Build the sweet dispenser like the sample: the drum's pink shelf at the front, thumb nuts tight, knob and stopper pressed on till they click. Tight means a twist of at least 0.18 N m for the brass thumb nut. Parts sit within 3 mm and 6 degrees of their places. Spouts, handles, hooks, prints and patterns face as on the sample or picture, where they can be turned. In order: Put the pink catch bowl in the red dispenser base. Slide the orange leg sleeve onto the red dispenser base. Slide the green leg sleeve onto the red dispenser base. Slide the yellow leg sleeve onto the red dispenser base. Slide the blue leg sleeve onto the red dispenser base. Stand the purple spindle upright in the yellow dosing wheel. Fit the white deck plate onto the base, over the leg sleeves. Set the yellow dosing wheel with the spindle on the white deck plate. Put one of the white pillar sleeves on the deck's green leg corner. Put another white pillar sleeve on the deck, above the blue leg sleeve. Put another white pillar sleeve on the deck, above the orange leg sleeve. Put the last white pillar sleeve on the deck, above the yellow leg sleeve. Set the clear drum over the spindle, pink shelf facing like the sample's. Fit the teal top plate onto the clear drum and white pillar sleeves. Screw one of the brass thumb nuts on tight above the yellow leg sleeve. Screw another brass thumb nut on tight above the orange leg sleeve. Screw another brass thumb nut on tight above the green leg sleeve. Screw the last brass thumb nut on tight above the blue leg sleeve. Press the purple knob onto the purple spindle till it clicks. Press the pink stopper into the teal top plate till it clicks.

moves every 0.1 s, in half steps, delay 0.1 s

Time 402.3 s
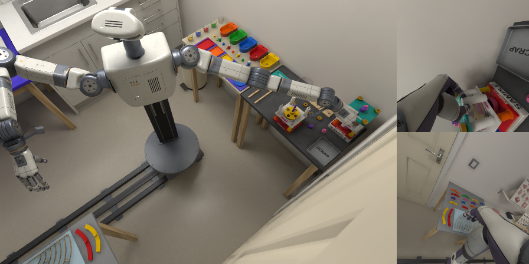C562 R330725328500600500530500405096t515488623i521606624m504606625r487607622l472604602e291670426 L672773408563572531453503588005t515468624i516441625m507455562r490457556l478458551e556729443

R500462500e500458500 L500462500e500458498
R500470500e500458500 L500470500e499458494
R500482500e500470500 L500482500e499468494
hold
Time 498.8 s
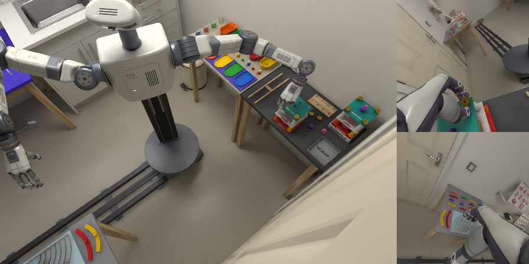C562 R330719328500600500530500405096t515488623i521606624m504606625r487607622l472604602e291662426 L595778436499600500564500577018t515473625i525440626m506439625r490457556l478458551e547725496

L506504500500490500500t500496499i499503499m500501500
L506504500500474500500t500501500i500499500m500499500
L504504501502454500500t500504500i500498500m500497500
L504504501502426500500t500505500i500496500m500495500e453530551
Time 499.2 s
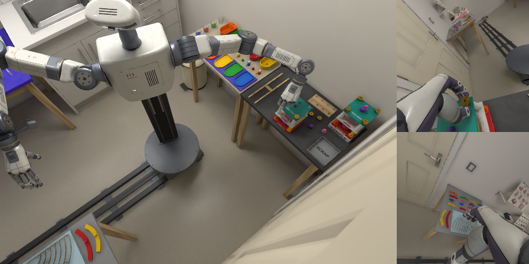C562 R330719328500600500530500405096t515488623i521606624m504606625r487607622l472604602e291662426 L595778436499600500553500585021t515473624i525438626m506438626r490457556l478458551e544728499

L503502503500404500500t500507500i500490499m500491500r500500503l500501501
L499498504500398498500t500502500i499490499m500494500r500500504l501502505
L499498502500396498500i499494499r500501504l500501504
L498498500500398498500t500498500i499500500r500502506l500501503e439546528
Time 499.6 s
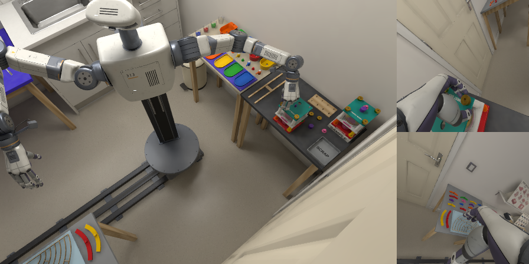C562 R330719328500600500530500405096t515488623i521606624m504606625r487607622l472604602e291662426 L596778437499600501486499599035t515479624i524428625m506430626r490457559l478460554e530735511

L498500500500400500500r500503504l501502503e444570500
L500500500500400500500i500502500r500502503l501501503e457566484
L500502500500396500500r500500502
L498500500502396500500r500500502
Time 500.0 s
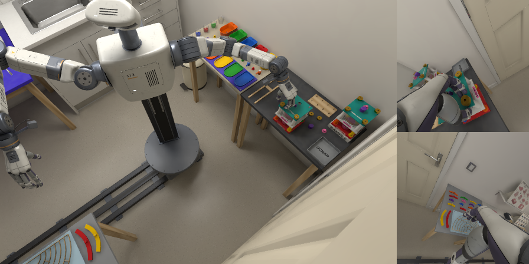C562 R330719328500600500530500405096t515488623i521606624m504606625r487607622l472604602e291662426 L596778437499600500422499562033t515477624i524429625m506429626r490460564l479462558e521748510

L498500500502396500500l500500501
L498502500502396500500l500500501
L498502500502398501500t500495500i500505500m500505500e540516436
L500500500502414501500m500506500
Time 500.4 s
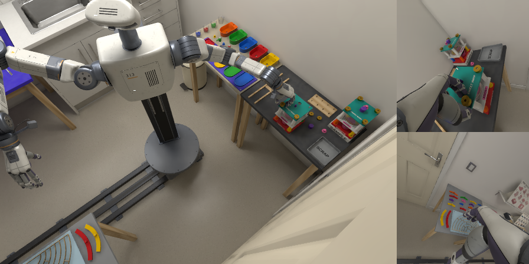C562 R330719328500600500530500405096t515488623i521606624m504606625r487607622l472604602e291662426 L595778437500600499402500480030t515476624i524430625m506431626r490460566l478461559e524755498

L500500500502438501500t500495500i500505500m500506500
L498502500502466501500t500495500i500505500m500506500
L500500502502494501500t500501500i500505500m500506500
L500500502502520501500i500501500m500506500e498488523
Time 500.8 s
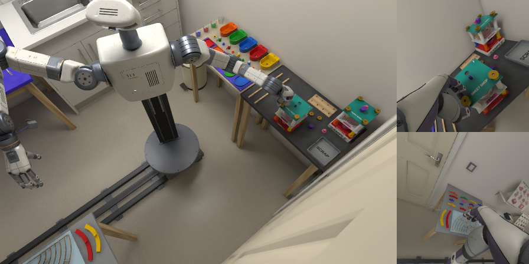C562 R330719328500600500530500405096t515488623i521606624m504606625r487607622l472604602e291662426 L595778437500600500412500453020t515472625i524435626m506437626r490460566l478461559e528756491

L500502502500544500500t500495499i499502499m500501499
L500502502500572500500t500489498i499503499m500501498r500500498l501499499
L500500500500594502500t500488497i499504499m500501498r500500497l501499497
L502500500498602500500m500502499
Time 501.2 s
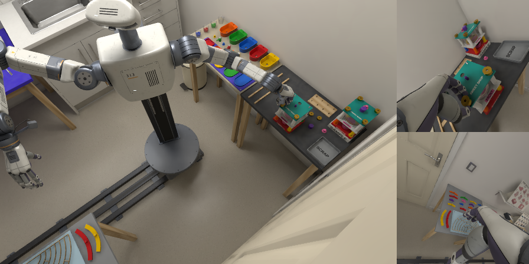C562 R330719328500600500530500405096t515488623i521606624m504606625r487607622l472604602e291662426 L595778437499600501400499492018t516471624i524436626m506439625r490460565l479461558e524752503

L504500499498602500500i499506499m500503499r500500497l501500498
L502500500498600500500t501491498i499507498m500504499r500500497l501500498
L501500498498600500500t500490498l500500498
L501500498498600500500r500500497l500500498
